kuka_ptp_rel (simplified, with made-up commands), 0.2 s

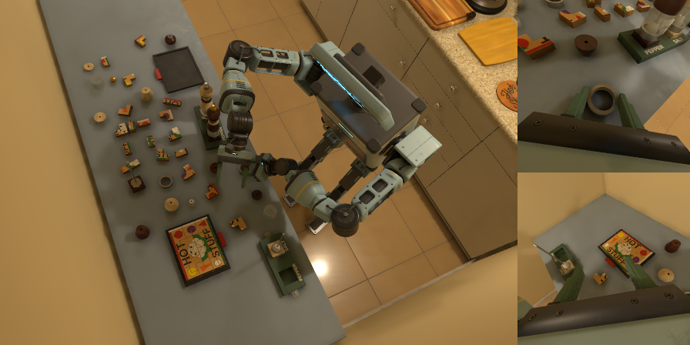R joints 134 34 -94 93 -90 47 18, 640 -59 267, 55 54 -64, 71 -70 2, 73. L joints 108 9 -103 102 -143 42 57, 473 -162 19, 38 -66 -64, -87 -50 0, 51. Torso joints 407. Base. Camera 1020 359 1514, -35 -28 -90, -77 62 10

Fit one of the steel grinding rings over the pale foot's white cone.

R: PTP_REL {A1 -0.09, A2 0.00, A3 -0.05, A4 0.03, A5 -0.06, A6 -0.07, A7 0.04}
L: PTP_REL {A1 2.79, A2 1.52, A3 1.99, A4 2.85, A5 2.75, A6 3.08, A7 0.84}
L: GRIP(45.2)
